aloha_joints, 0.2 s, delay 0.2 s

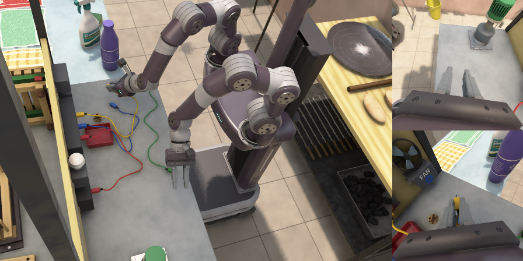R joints -19 16 52 87 93 -44 144, 504 -200 101, 49 -56 -67, -76 -66 0, 13. L joints -11 -4 60 99 113 -50 147, 372 290 127, 13 69 -71, 98 -18 0, 27. Torso joints 673. Base. Camera 669 806 1324, -29 -49 -82, -94 31 14
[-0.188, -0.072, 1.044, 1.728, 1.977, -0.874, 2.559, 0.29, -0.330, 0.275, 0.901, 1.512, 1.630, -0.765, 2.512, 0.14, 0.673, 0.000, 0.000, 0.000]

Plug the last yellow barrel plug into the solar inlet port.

[-0.188, -0.071, 1.044, 1.727, 1.977, -0.874, 2.559, 0.29, -0.190, 0.106, 0.818, 1.563, 1.320, -0.410, 2.232, 0.00, 0.673, 0.000, 0.000, 0.000]
